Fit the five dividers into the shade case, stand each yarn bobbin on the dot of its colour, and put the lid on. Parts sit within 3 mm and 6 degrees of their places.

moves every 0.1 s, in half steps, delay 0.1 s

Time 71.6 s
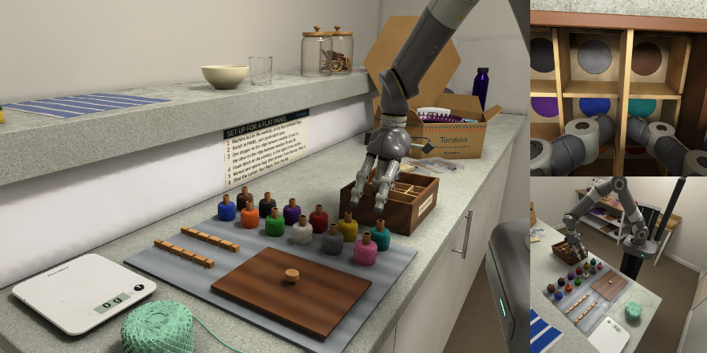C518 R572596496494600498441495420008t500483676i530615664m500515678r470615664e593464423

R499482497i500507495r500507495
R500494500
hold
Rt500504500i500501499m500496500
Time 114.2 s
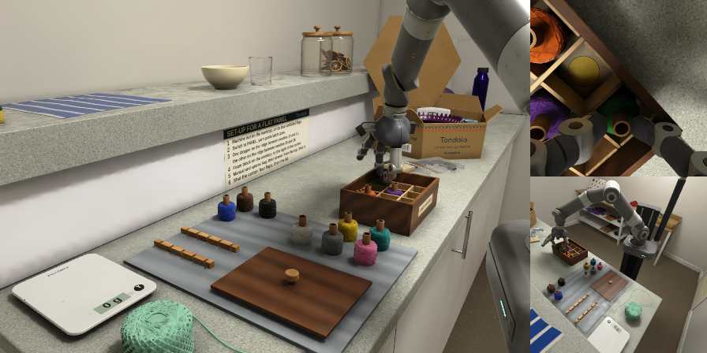C518 R581594528498599517484483597020t500478676i530613667m500520679r470609669e575476432

R499484509i500501499r500502499
R498472506i500501499
R493448500i500506496r500507496
R481430492t500498500i500508494m500502500r500510493
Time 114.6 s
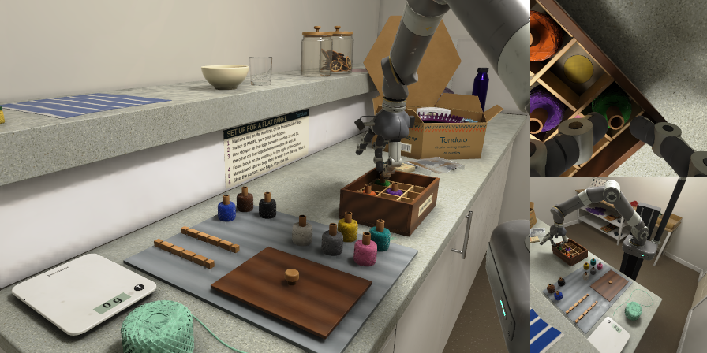C518 R581589530498599517484483597020t500478676i530614666m500520679r470611668e575475431

R446448480498502499500i500508493r500510492
R414480471497504498500i500506495r500508493
R399500465496504500500
R399504465497504501500i500505496r500504497
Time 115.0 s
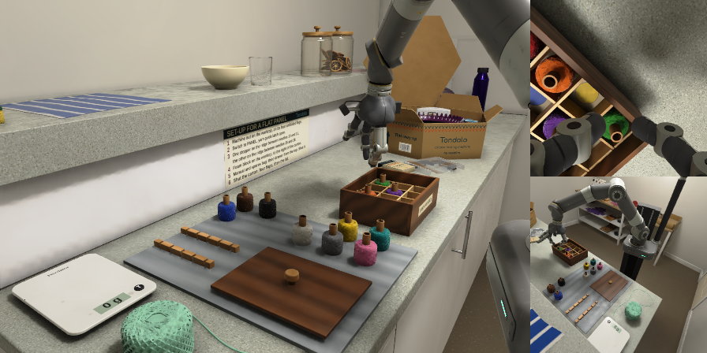C518 R567580525499599516486484598023t500476676i530620661m500522679r470622659e571471425

R401504465497506501500
R400506464
R399508465498504499500e450510477
R401506465497504501500e449514479
